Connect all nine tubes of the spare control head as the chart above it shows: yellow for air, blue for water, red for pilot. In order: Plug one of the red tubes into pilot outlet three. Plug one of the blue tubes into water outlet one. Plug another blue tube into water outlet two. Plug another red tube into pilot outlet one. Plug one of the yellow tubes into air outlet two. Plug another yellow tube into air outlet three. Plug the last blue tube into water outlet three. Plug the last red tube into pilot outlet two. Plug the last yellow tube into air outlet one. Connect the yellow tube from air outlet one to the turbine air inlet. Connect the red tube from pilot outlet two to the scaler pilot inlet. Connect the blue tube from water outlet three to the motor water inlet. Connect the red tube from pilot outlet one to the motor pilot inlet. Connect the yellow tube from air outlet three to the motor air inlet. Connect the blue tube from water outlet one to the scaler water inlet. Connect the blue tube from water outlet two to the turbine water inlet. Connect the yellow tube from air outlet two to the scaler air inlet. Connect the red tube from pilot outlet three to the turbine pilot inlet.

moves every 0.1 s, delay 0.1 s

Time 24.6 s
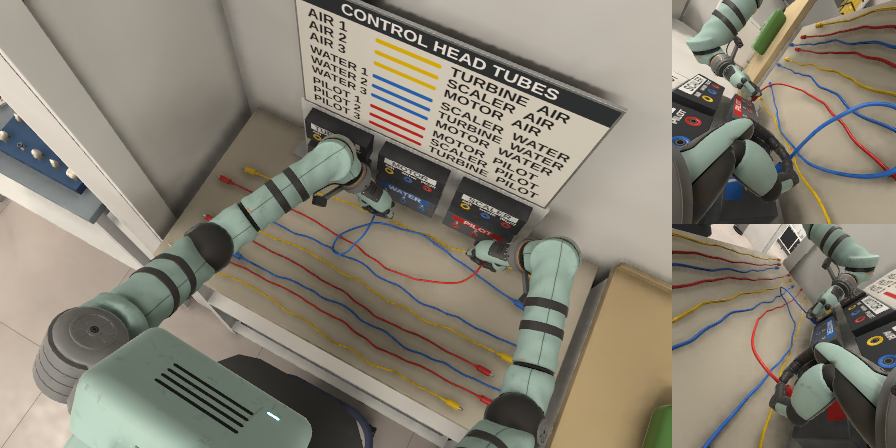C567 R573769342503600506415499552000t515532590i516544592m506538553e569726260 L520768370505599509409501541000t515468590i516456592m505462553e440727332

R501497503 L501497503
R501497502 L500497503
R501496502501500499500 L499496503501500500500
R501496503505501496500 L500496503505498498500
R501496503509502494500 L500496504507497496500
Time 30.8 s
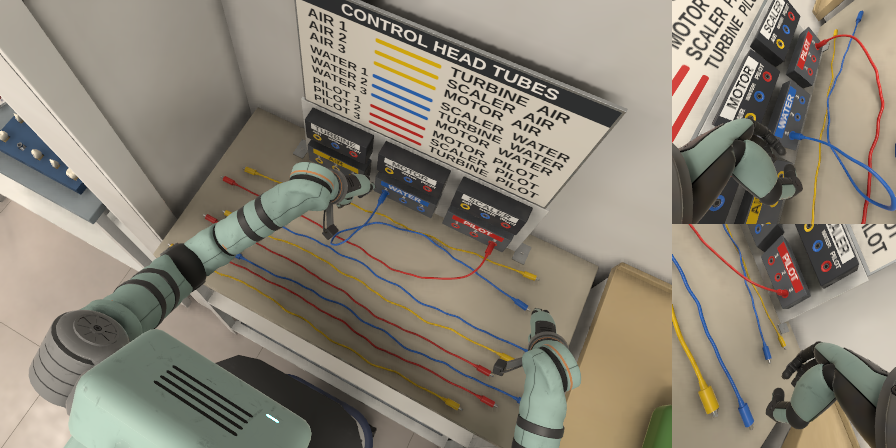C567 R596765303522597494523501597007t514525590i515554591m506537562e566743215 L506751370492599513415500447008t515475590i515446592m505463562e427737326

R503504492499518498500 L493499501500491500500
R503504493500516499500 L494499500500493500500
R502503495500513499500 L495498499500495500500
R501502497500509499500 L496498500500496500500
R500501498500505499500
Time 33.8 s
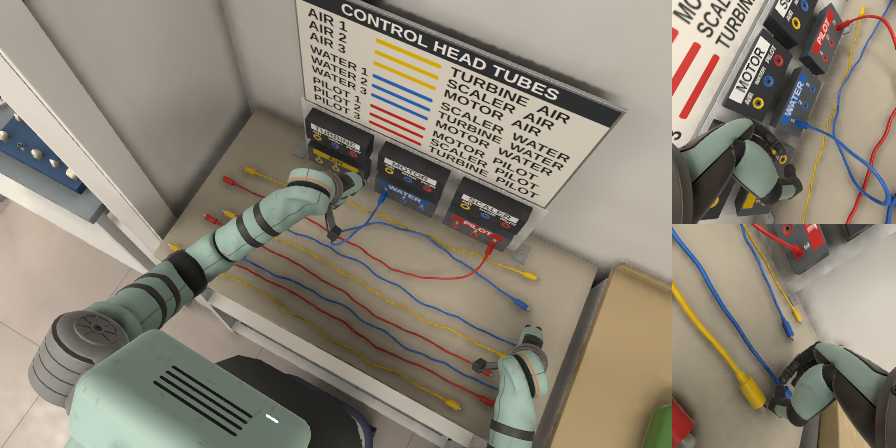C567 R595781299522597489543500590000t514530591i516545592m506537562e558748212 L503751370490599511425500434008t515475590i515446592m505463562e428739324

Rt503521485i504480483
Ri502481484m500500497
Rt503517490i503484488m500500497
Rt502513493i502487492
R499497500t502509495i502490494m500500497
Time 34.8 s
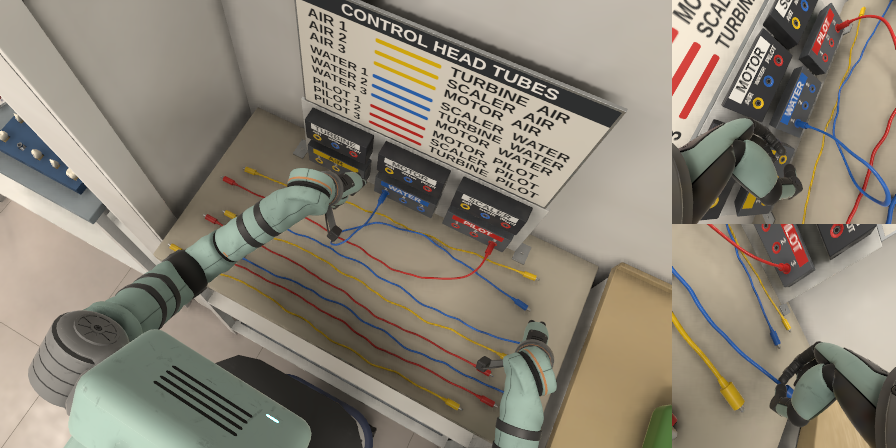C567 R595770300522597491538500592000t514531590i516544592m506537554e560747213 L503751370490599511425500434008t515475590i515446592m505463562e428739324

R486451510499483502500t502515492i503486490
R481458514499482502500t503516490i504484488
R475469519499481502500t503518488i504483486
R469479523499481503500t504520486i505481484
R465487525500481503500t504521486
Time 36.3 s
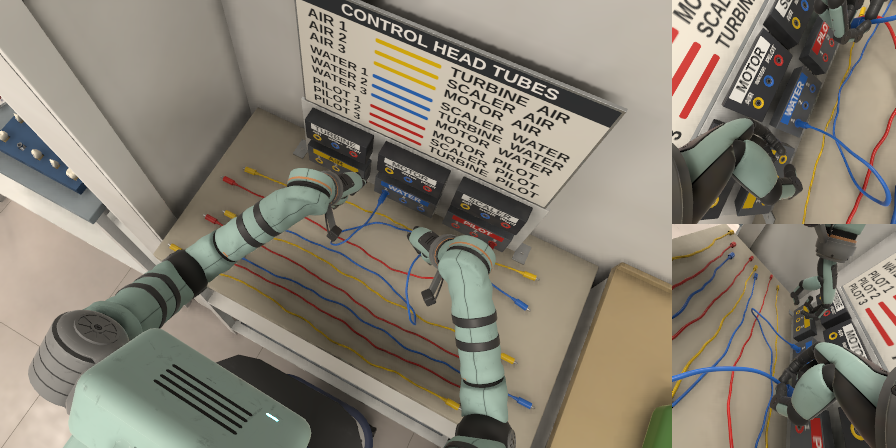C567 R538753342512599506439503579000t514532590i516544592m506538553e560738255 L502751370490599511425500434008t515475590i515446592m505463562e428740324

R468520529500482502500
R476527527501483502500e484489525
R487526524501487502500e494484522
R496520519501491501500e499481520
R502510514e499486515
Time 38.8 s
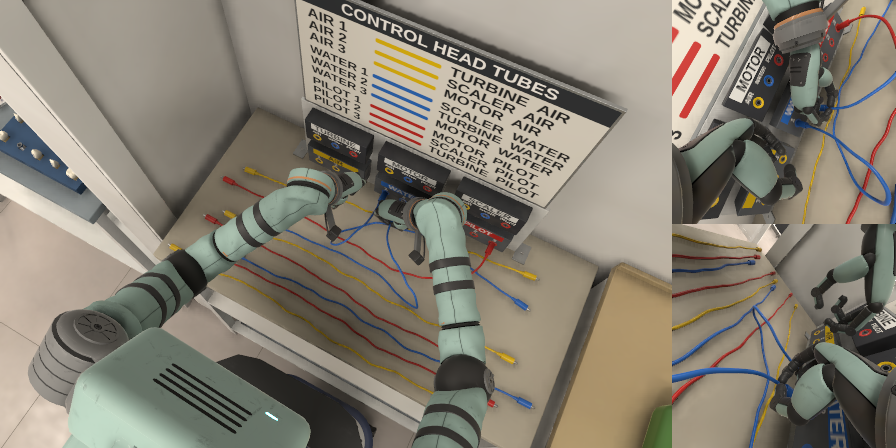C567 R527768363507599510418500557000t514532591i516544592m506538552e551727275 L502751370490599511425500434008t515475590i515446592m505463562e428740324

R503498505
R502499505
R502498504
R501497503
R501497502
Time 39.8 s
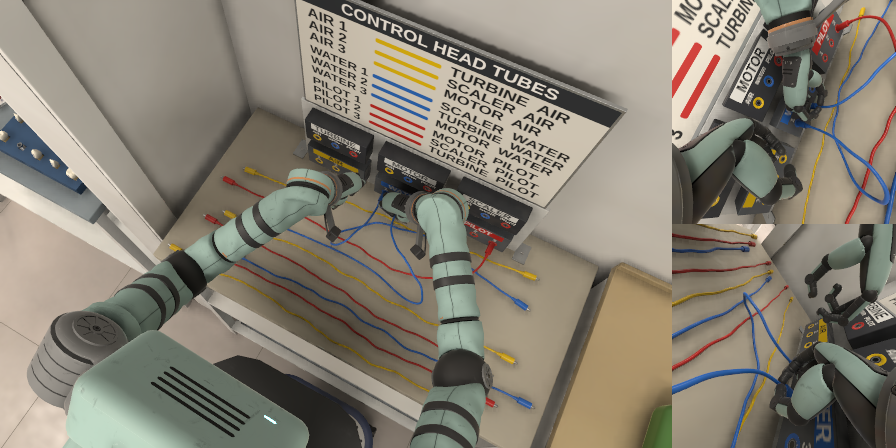C567 R529767367510598514419500558000t514532591i516544592m506538552e550725278 L502751370490599511425500434008t515475590i515446592m505463562e428739324

Rt504521486i505481483
R500497501t504521485i505480482
R500497501
R502498503
R503498506
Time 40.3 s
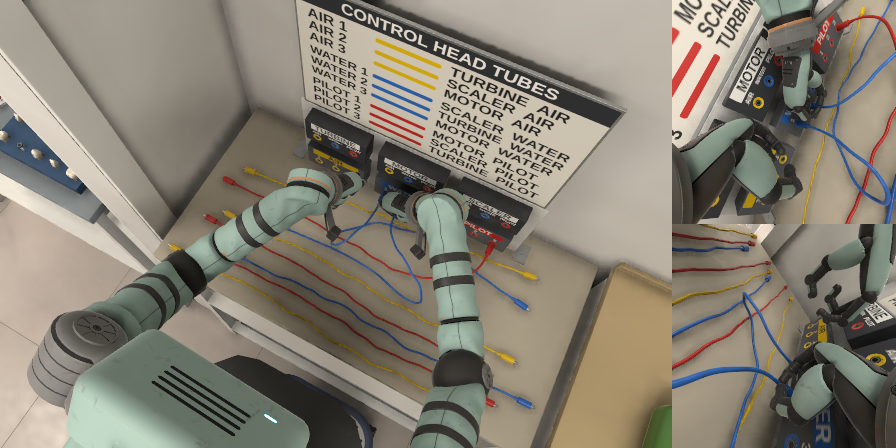C567 R529767368510598515419500559000t514532591i516544592m506538553e550725277 L502751370490599511425500434008t515475590i515446592m505463562e428739324

R504497507
R505498508
R504499507
R504498506
hold
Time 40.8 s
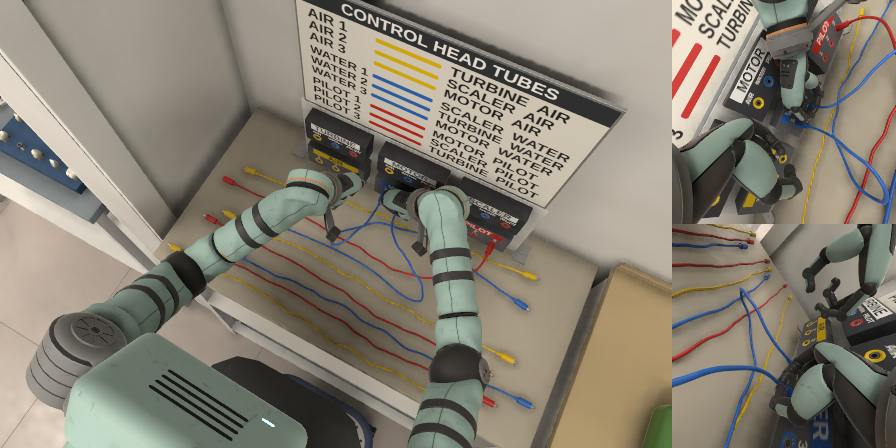C567 R530767369510598515419499558000t515531590i516543592m506538553e548723280 L502751369490599511425500434008t515475590i515446592m505463562e428739324

hold
R503497504
R502497502
R501497501
R500497500
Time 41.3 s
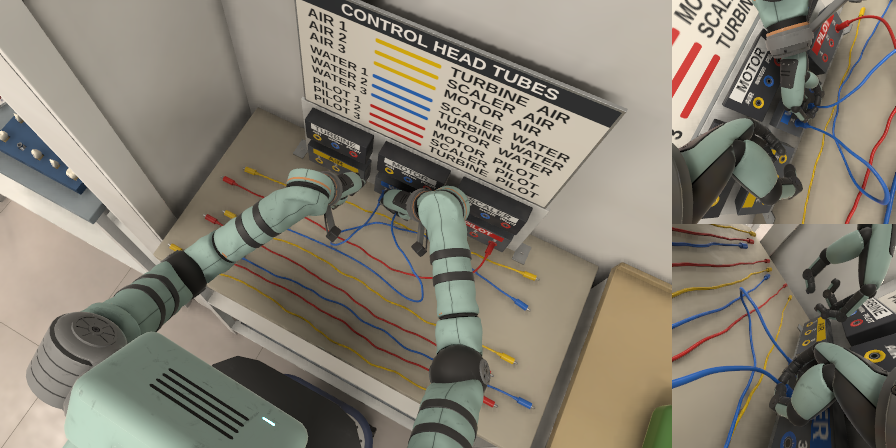C567 R530767369510598515419499558000t515531590i516543592m506538553e549723279 L502751370490599511425500434008t515475590i515446592m505463562e428739324

hold
R500497500
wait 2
R500497499
R499498498i505481483
R499498498t503516490i503487488m500499502
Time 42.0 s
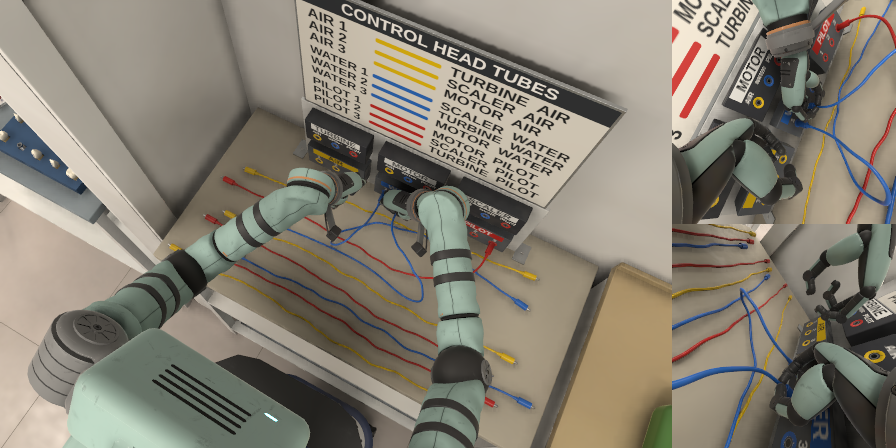C567 R530767369510598515419500559000t514532590i516543592m506538553e549724279 L502751370490599511425500434008t515475590i515446592m505463562e428739324

Rt501504497i500499496m500498506
R500498498t500494500i499509499m499499505
Rt501493501i499510500m500499505
Rt501492501i499509500m500500502
Rt500496501i499504501m500500502
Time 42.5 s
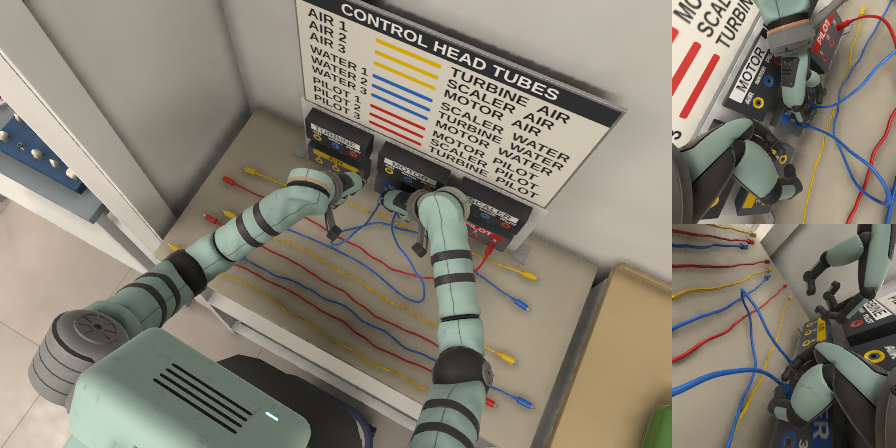C567 R530767369510598515419499558004t515527590i515552591m505536559e549724278 L502751370490599511425500434008t515475590i515446592m505463562e428740324

Rt500499500m500501503
R499497498i500499500 L499498499
R497490495 L496499499501499500500
R497483491 L491500499501498501500
R498479479 L487501500500498501500
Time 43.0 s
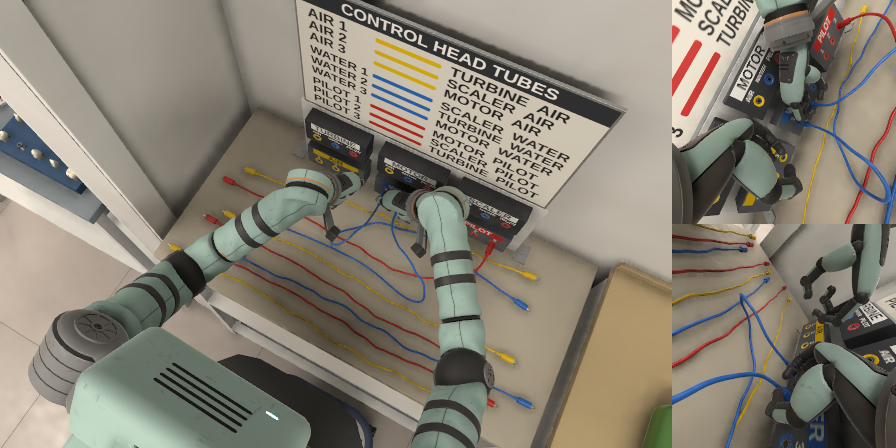C567 R529765368510598515419499559008t515525590i515554592m506537562e550725277 L501752370490599512425500434008t515475590i515446592m505463562e427740323

R500480466500501500500 L483501501500498500500
R509487457500506500500 L479502501500497500500
R517494453499512500500 L475503502500496501500
R521499456499516500500 L473503504501495501500
R523501461499518500500 L471504506501495501500
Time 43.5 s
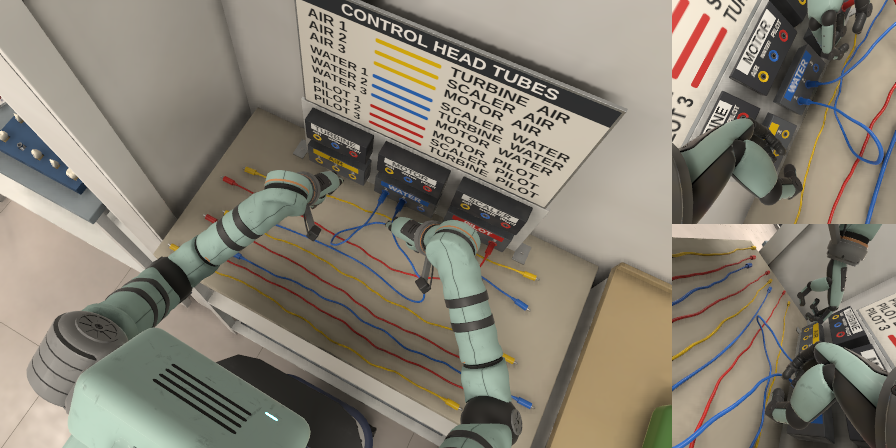C567 R534758347513598514427500569008t515525590i515554591m506537562e562732261 L490753371489599511429500429008t515475590i515446592m505463562e420743321

R524501463499518499500e511512462 L469505508500495501500
R524501464499519499500 L469505510500494501500
R524501464500519499500 L471504512501494501500
R525501463500519499500 L472503514501494502500
R524500464499519499500 L473503516501493502500
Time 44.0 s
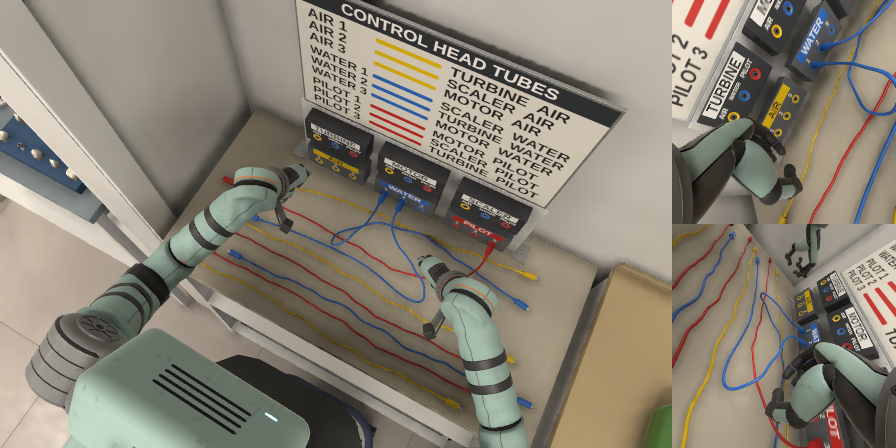C567 R548759327518598509456500590008t515525590i515554591m506537562e568739239 L473757377486598511437500422008t515475590i515446592m505463562e409744319

R523501466499519499500e500505467 L475503518501493501500
R522502468500519499500e496506468 L476502520501493501500
R520503470500519499500e495505471 L477503522501492502500
R518504472499519498500e493505475 L478504523501492502500
R517505474499519498500 L480504522501492501500
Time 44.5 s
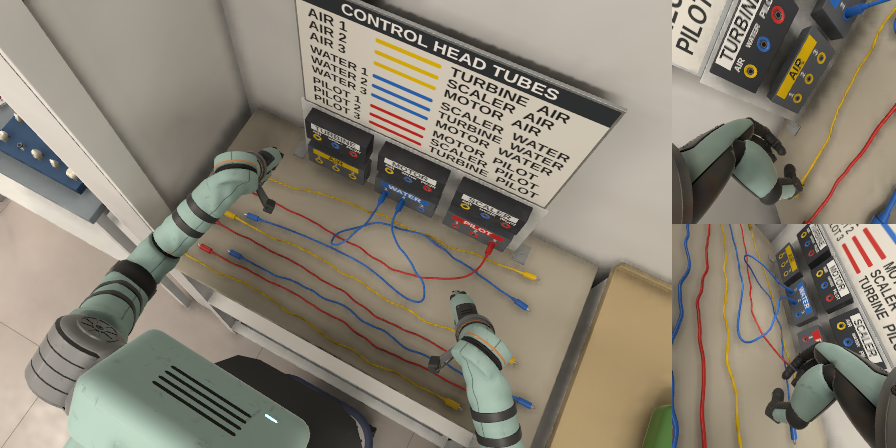C567 R560760309521598502491500600008t515525590i515554591m506537562e568741220 L459759389482598510449499414008t515475590i515446592m505463562e403743320

R515505477500519499500 L481505521502491501500
R513506479500519499500 L483508518502491502500
R512507480499519499500 L487509514501492502500
R511507482499519498500 L491509510501493501500
R510507485500519498500 L494508506501495501500
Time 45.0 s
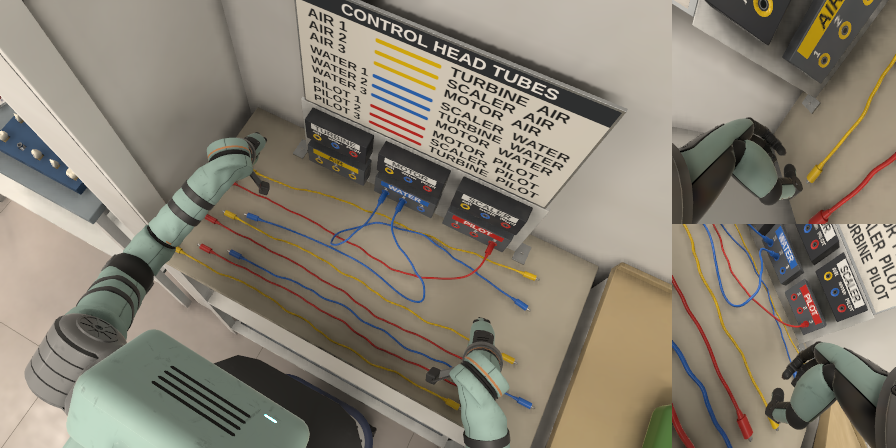C567 R568764297522597493527501596008t515525590i515554591m506537562e562745209 L450764399478597508464499407008t515475590i515446592m505463562e402740323

R508507486500518499500 L496506502501496501500
R506506489500515499500 L498504501501497500500
R504505492500512499500 L499503500501498500500
R503503494500508499500 L499502499
R501502496500505499500 L500501499500499500500
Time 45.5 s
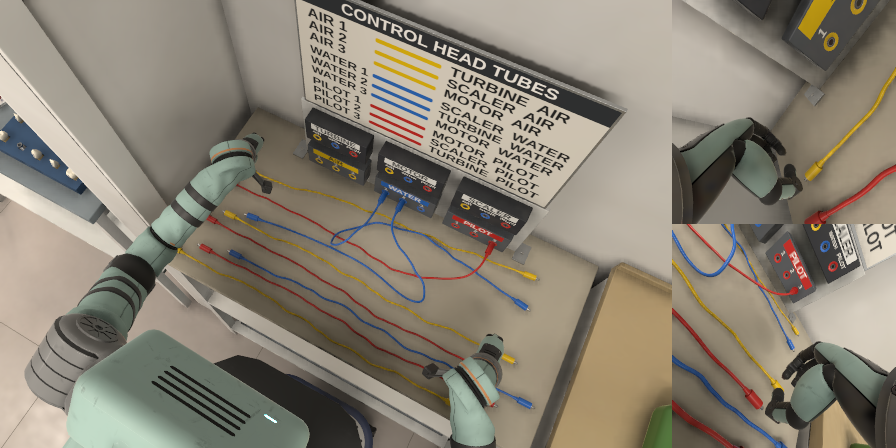C567 R572768291520597488553500585008t515525590i515554591m506537562e554749207 L449768400476597508470500405008t515475590i515446592m505463562e402741322

R500501498499503499500 L500500500
R500500499
R500499499500501500500 L499499499
hold
hold
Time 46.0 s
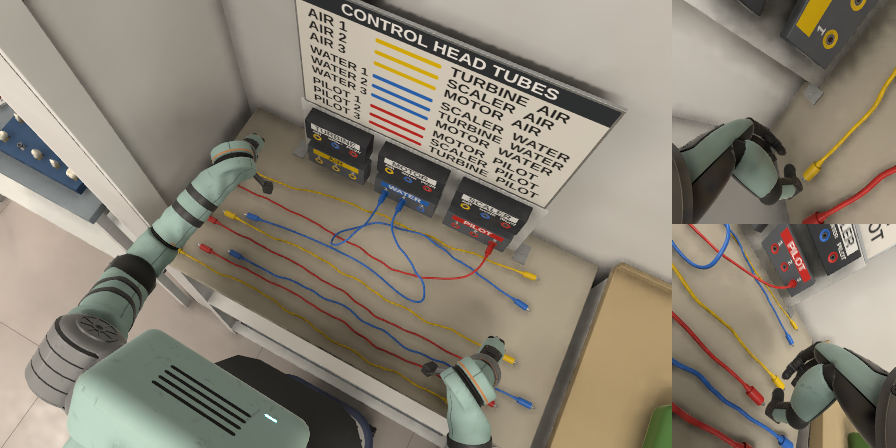C567 R572769290520597486557500582008t515525590i515554591m506537562e552750207 L449768401476597507470500405008t515475590i515446592m505463562e403741322

hold
R497505499 L502505497500499500500
R494513500 L504513495
R494518500500501500500 L504518495500499500500
R494520500 L503520495
R496516500 L502517496
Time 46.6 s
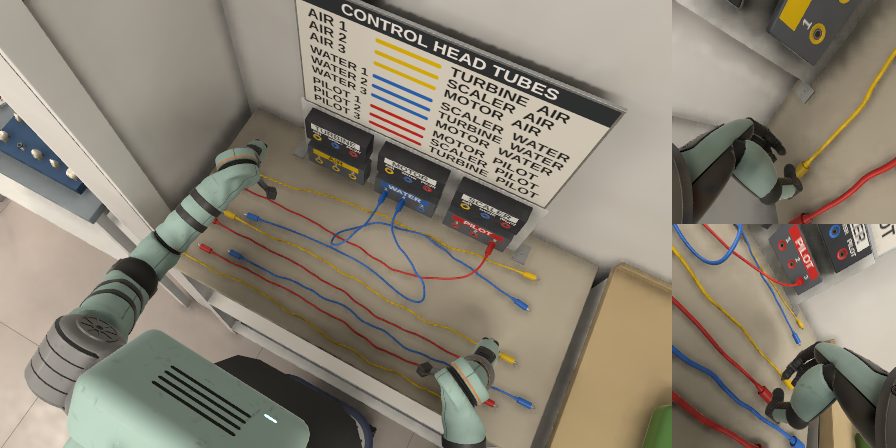C567 R570774291520597485557500582008t515525590i515554591m506537562e551750206 L450774399476597507472500404008t515475590i515446592m505463562e404742321

R498511499t500502500i500497500 L500511498t500498500i500503500
R499507499t500504500i501495500 L500506499t500496500i501505500
R500503499t500504500 L500503499i501505500
R500500499t500503500i501495500 Lt500497500i501505500
Rt500502500i500495500 Li500505500
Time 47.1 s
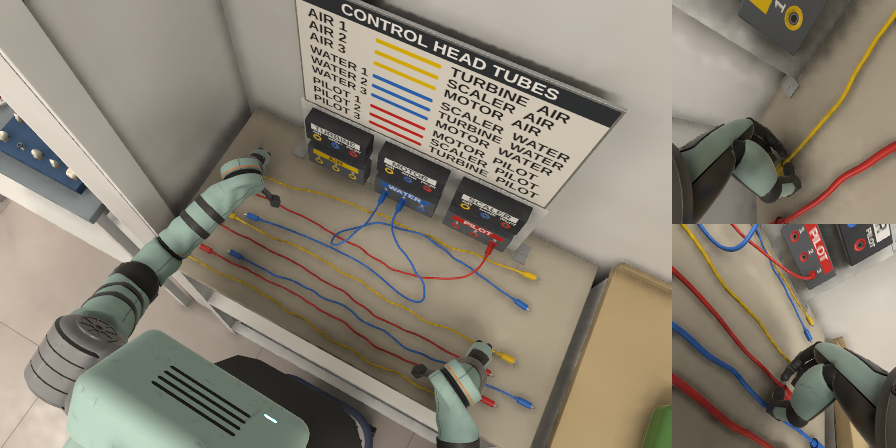C567 R569781291520597486558500582003t515528590i515550592m506537562e550750205 L451781398476597507472500404003t515472591i515450592m505463562e404743319

Rt500502500i500495500 Lt500498500i500505500
Rt500503500i501495500 Lt500497500i501505500
Rt500499500i500499500 L499498500501499500500t500499500i500501500
Rt501509496i502491495m500500499 Lt501492496i502508495m500500499
Rt502517490i503484488m500500497 L500499499500500500500t502484490i503515488m500500497
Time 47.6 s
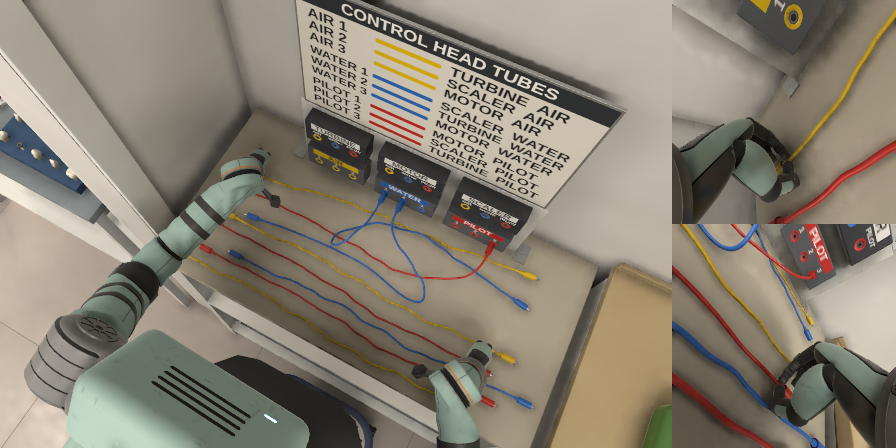C567 R569781291520597486558500582000t515529591i516545593m506537562e550750205 L451781399476597507472500404000t515470591i516455593m505463562e404743319

Rt503522485i505480483 Lt503479485i503520483
Rm500500497 Lm500500497
Rt503520486i505481484m500500497 Lm500500497
Rt503520487 Li504519484
Rt503520486m500500497 Lm500500497
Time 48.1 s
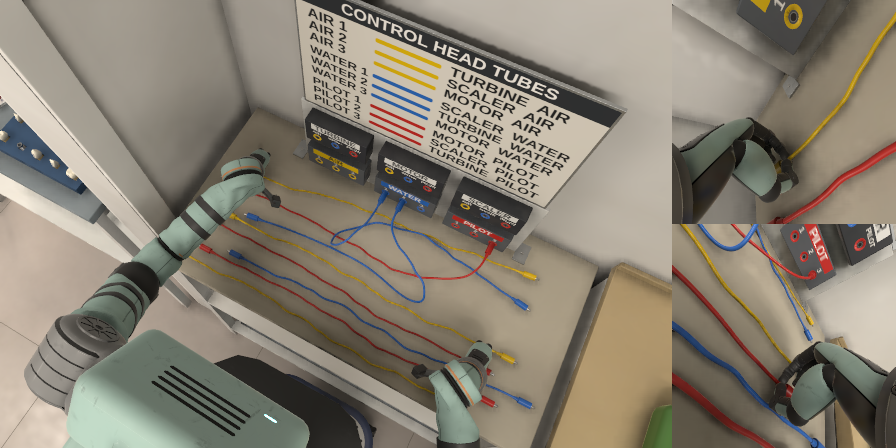C567 R569781291520597486558500582000t515532590i516544592m506537558e550750205 L451781399476597507472500404000t514468590i516456591m506463558e404743319

hold
L500498499
Rt503521486i505480483m500500498 Lt504480486m500500498
hold
hold
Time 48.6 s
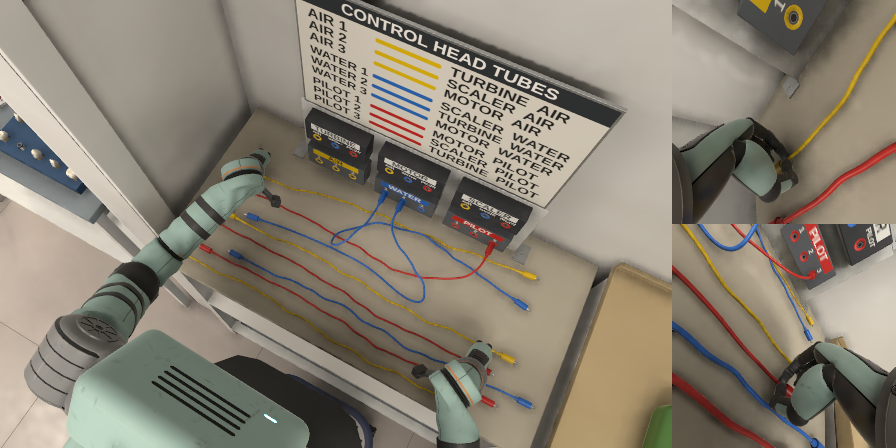C567 R569781291520597486558500582000t515532590i516544592m506537554e550750205 L451781398476597507472500404000t514468590i516456592m506463554e404743319

R500491500e502499502 L500490499
R499481500e503500505 L500480498500501500500
R498472502500496501500 L502469495500504500500
R497464506500492501500 L505461492499508500500
R497459510500488501500 L507455488499512499500
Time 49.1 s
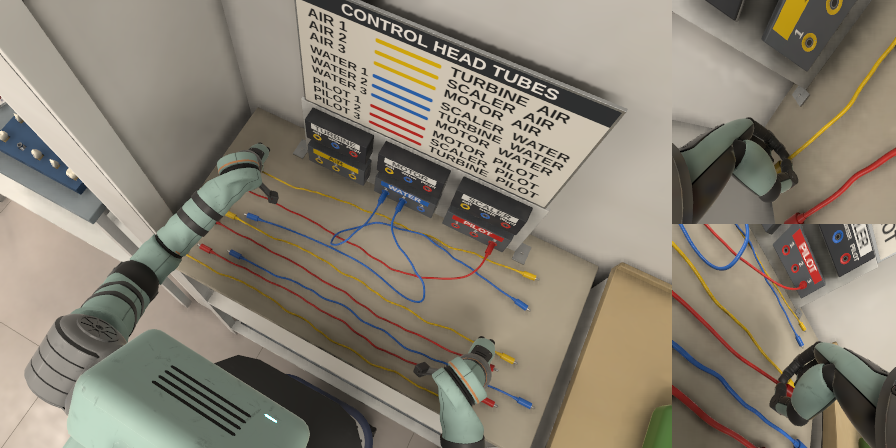C567 R569771292520597487554500584000t515532590i516544592m506537554e552750206 L452771397476597508468500405000t514468590i516456592m506463554e404743320

R496460513500484502500 L510454485498515499500e497493508
R495467516500483502500 L513463484498517500500
R493475518499483501500 L515474485498518500500
R492483519499483502500 L516484486498518499500
R491488521500482502500 L518490486498518499500
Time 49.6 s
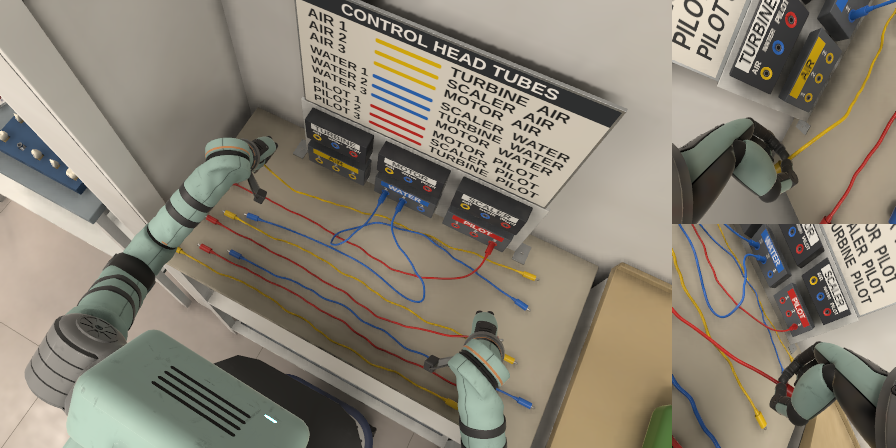C567 R566754301521598492526502597000t515532590i516544592m506537554e559748218 L459752390480597512441498419000t514468590i516456592m506463554e402740323

R490493522500482502500 L518496486498518499500
R489497522500483502500 L518500486497518499500
R489500523500483502500 L518503487497518499500
R489502524501483502500 L519505487498518498500
R489504524501483502500 L518506488498518498500
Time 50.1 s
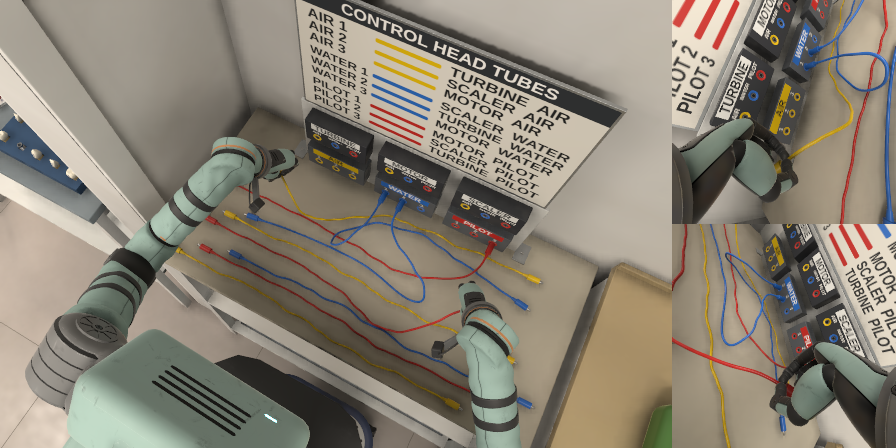C567 R560752314519598498492504600000t515532590i516544592m506537554e564744228 L469752383486598514417496445000t514468590i516456592m506463554e403739325

R489505524500483502500 L517506489498518499500
R488505523500483502500 L516507490498518499500
R489505523500483502500 L515507491498518499500
R491506522500482502500 L513508493498517499500
R492507520501483502500 L512508495498517498500
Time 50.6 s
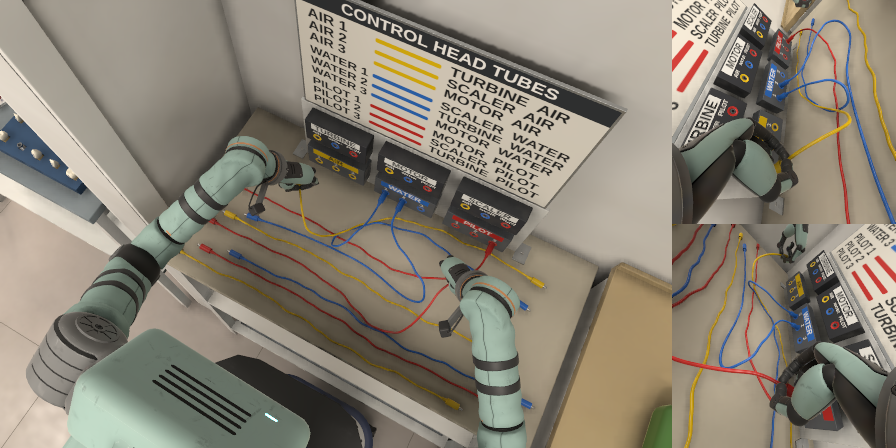C567 R554756328515599503459504591000t515532590i516544592m506537554e566740239 L479757378493599514403496477000t514468590i516456592m506463554e405738326

R494509518501483502500 L510509496498518498500e510499503
R495510517500483502500 L508509497499518499500e511499503
R497510515500483502500 L508509498499518499500
R498511513500483502500 L508510499498518499500
R499511512500484502500 L507510500498517499500
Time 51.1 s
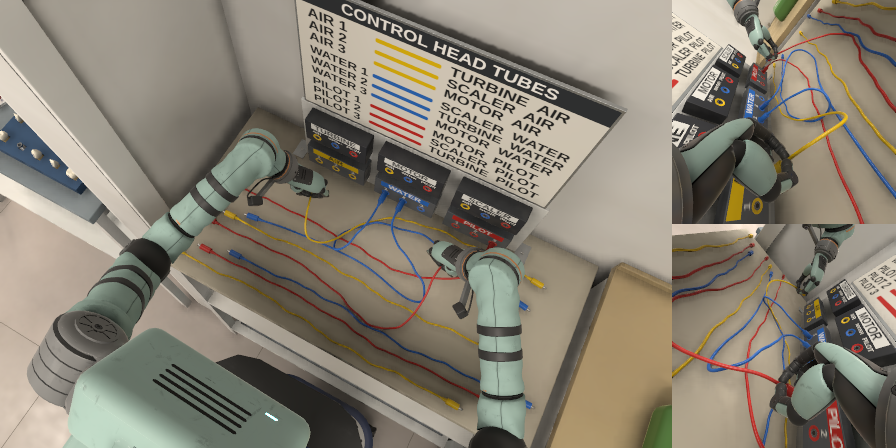C567 R551762338510599507431502573000t515532590i516544592m506537554e565737249 L485763376500599512401499512000t515468590i516456592m506463554e410737328

R500510512500485502500 L506508501499516499500
R502508513500488501500 L506506503499513500500
R504505513500492500500 L507505506499509500500
R504502510501496500500 L506502507500505500500
R503499507 L504499507
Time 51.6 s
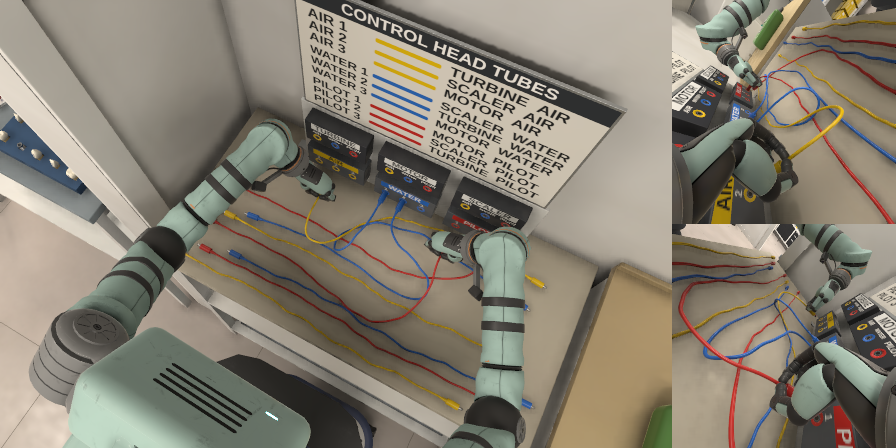C567 R552768346505600508416500555000t515532590i516544592m506537554e563732260 L489768379504600509407500536000t515468590i516456592m506463554e417733332

R502498504 L503498504
R501498502500500499500 L502498502
L500498500
hold
hold
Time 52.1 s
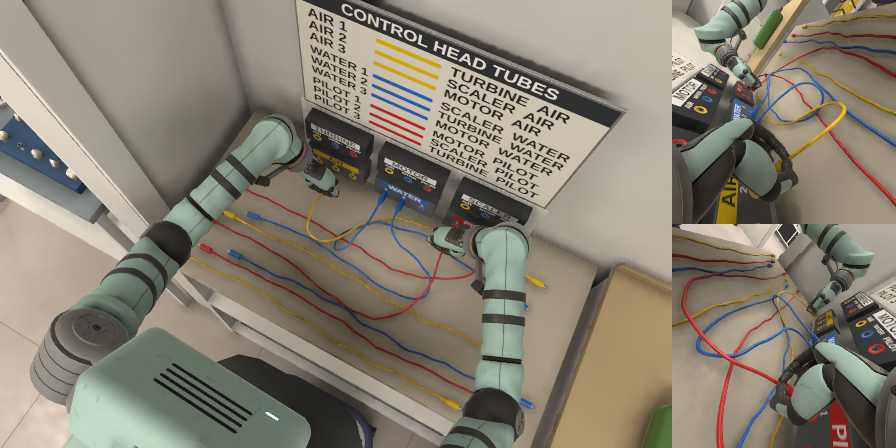C567 R553768348506600508416500555000t515532590i516544592m506537554e562731263 L490768381504599509407500536000t515468590i516456592m506463554e420731334

R503501504498501502500 L500499501
R506503508496502503500 L501499502
R505501508 L502499503
R503499506 L501498503499499499500
R502498503500500500500 L501498502
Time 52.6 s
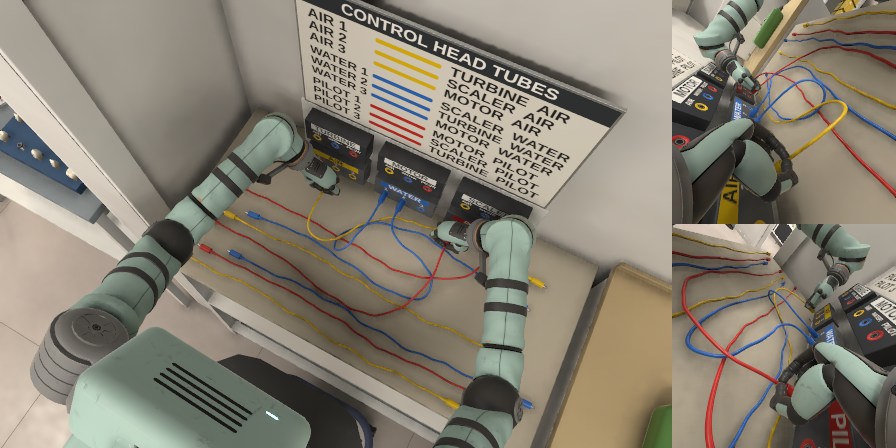C567 R555769351503600504417500556000t515532590i516544592m506537554e561727267 L491768383504600509407500536000t515468590i516456592m506463554e421730335

R502497502 L501498502500499500500
R501496501 L501499503
R500496501 L502499504
R500495501 L503498504
R501494502 L502498504
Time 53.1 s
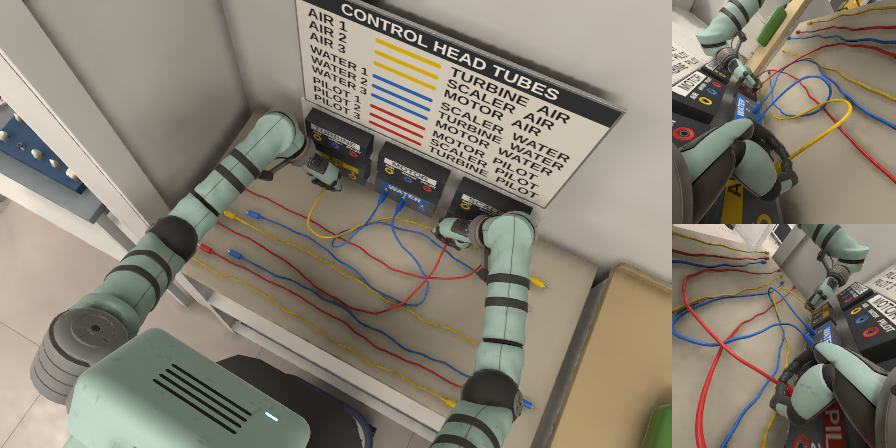C567 R556769353503600504417500556000t515532590i516544592m506537554e561726269 L492768385504600508406501535000t515468590i516456592m506463554e423728336

R501494502503500498500 L502497503
R501494502506500496500 L502495503501500500500
R501495502507500495500 L502495503505500498500
R501496502507500495500 L502497503508500497500
R501497502505500497500 L501497503506500498500
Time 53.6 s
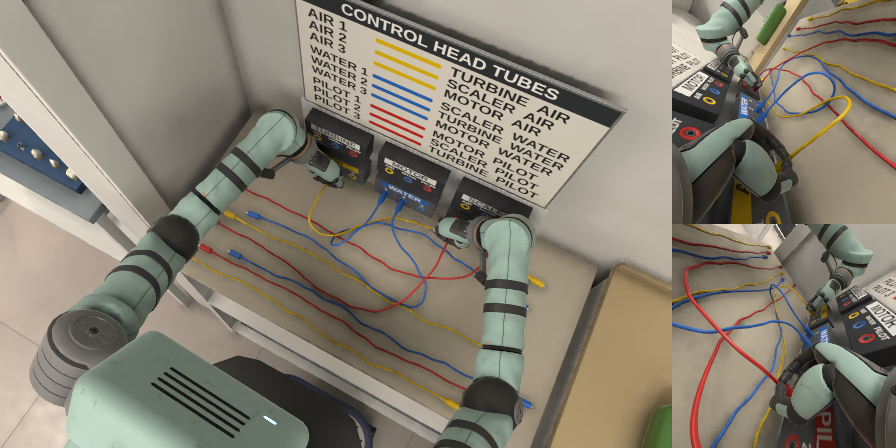C567 R556767353508599512417500556000t515532590i516544592m506537554e561727267 L493767386506599513406501535000t515468590i516456592m506463554e425727336

hold
hold
hold
hold
R502498503 L502499503
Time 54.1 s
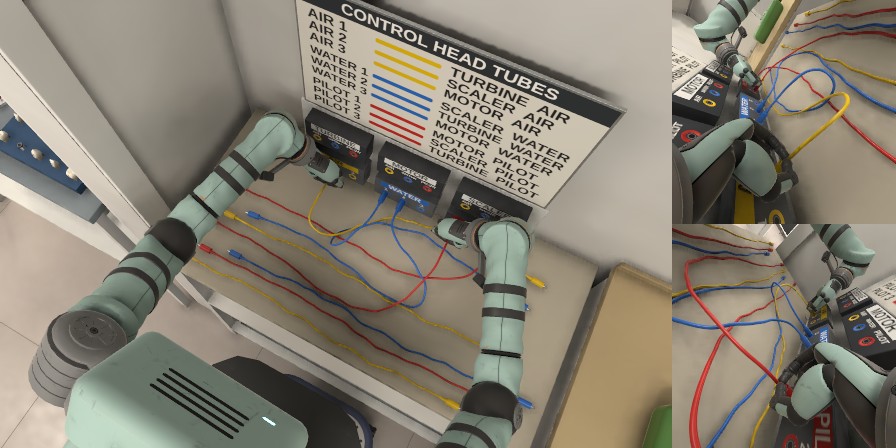C567 R556767353510598515417500556000t515532590i516544592m506537554e561729266 L493767387507598517406500535000t515468590i516456592m506463554e423729335

R503498505 L503499505
R504498506 L503498507
R504498507 L504498508
R505498508 L505499508
R505498509 L505500508
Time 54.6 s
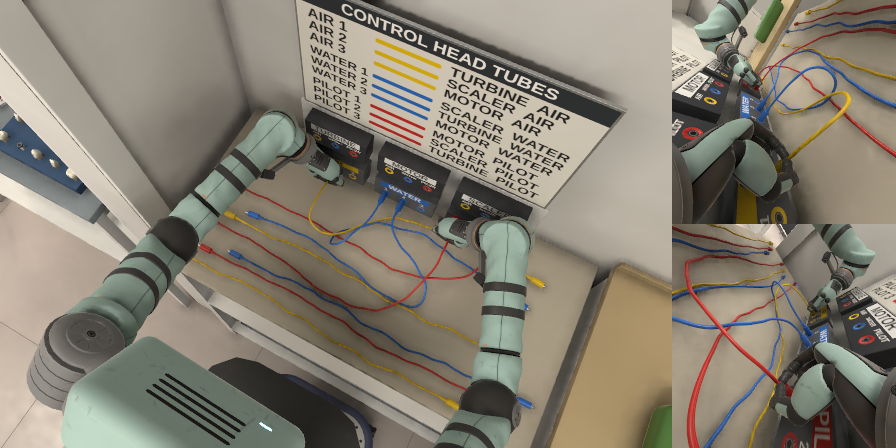C567 R557767354510598515417500556000t515532590i516544592m506537554e561728267 L493767388507598517406500535000t515468590i516456592m506463554e425728336

L503499506
R503498505
R502498503 L502499504
R501498502 L501498502
R500498500 L500498500
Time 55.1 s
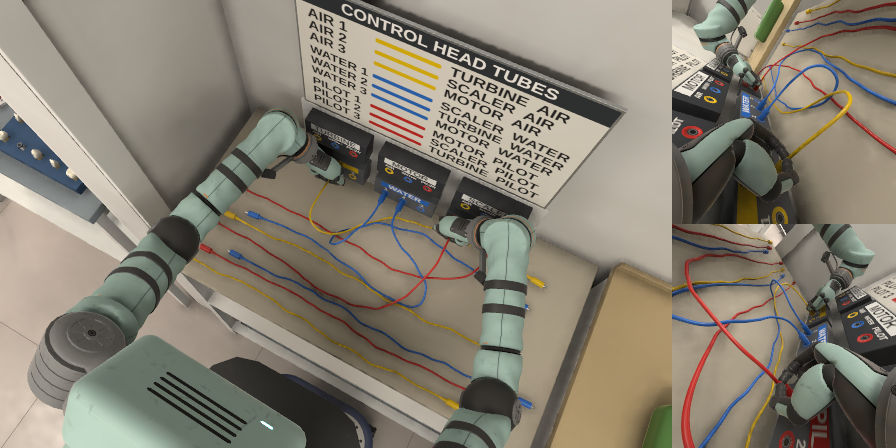C567 R557767355510598515417500556000t515532590i516544592m506537554e561727268 L494767388507598517406500535000t515468590i516456592m506463554e425727336

R500497499 L500498499
R500497499
hold
hold
R500497498 L499498499
R499498498m500501499 L499498498t503480487m500499499
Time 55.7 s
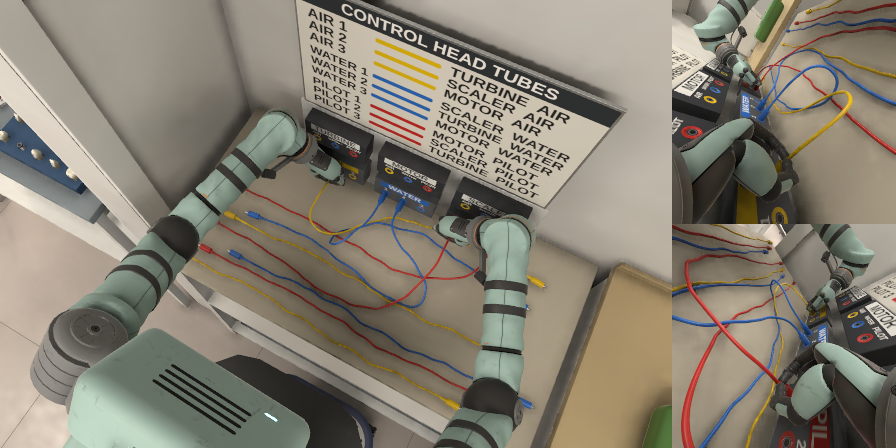C567 R557767355510598515417500556000t515532590i516544592m506537554e561728267 L494767388507598517406500535000t515468590i516456592m506463554e424728336

R499498498t502515490i503486488m500500501 Lt502486491i503514489m500500501
Rt501503497i501499496m500500505 Lt500497498i500501497m500500505
Rt500494501i499509499m499499509 Lt500506501i499491499m500502507
Rt500492501i498510499 Lt500507502i499490500m500500505
Rt500492501i498509500 Lt500508501i499490500m500500502
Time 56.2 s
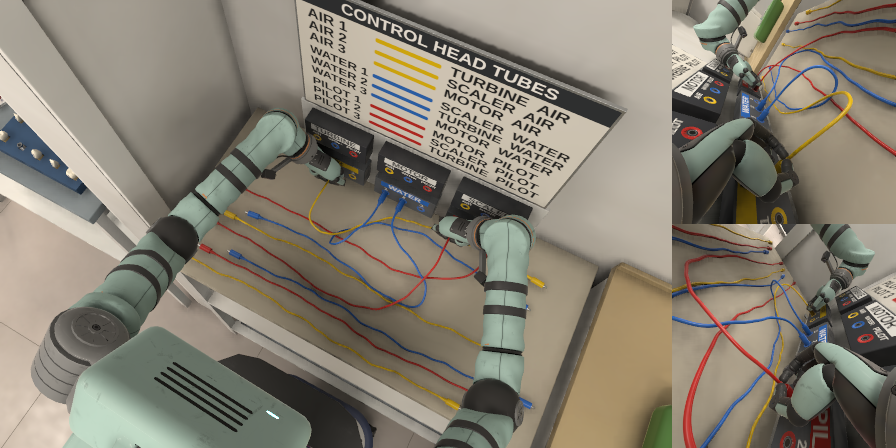C567 R557767355510598515417500556000t515531590i516547591m506537558e562728266 L494767388507598517406500535000t515469589i516453591m506463558e424729336

Rt500496500i499504500 Lt499504501i499496501m500500503
Rt500499500i500500501 Lt500501500
R499497499t500501500 L499497498i500501500
R498489496i500499500 L498490496
R496482491e503502495 L495482492i500501500
